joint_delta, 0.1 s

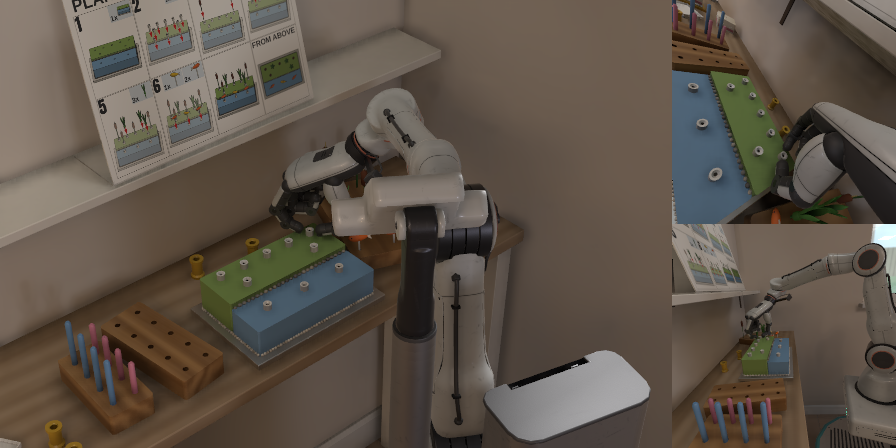R joints 16 8 97 -116 -78 118, 608 -4 77, 3 6 -100, 60 80 6, 9, tips 24 45 154, 25 88 156, 9 63 97, -14 58 86, -31 56 78. Torso joints 301. Base. Camera -924 670 1292, 74 -35 -58, -43 -90 0

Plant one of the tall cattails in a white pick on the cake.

R499499500500499501501t501500501i500500500m500500507r500498505l501499505 B500500500
